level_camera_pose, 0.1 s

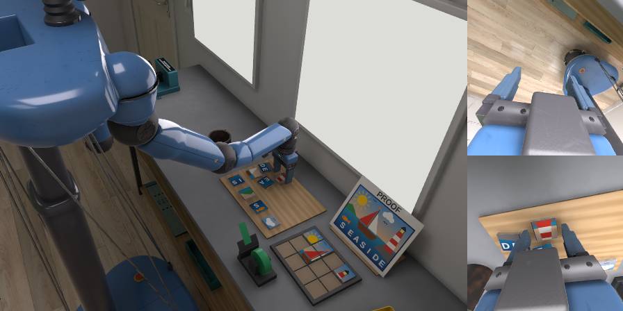R 195 1057 1141, 0 100 0, 50 0 -86, 64. L -583 1096 1447, 0 100 1, 75 1 -66, 94. Base. Camera 1092, 0 64 76, 100 -1 0
R549764535500600500550500414064 L354774612500600501575501434094 B500500500

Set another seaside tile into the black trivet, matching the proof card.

R549765535
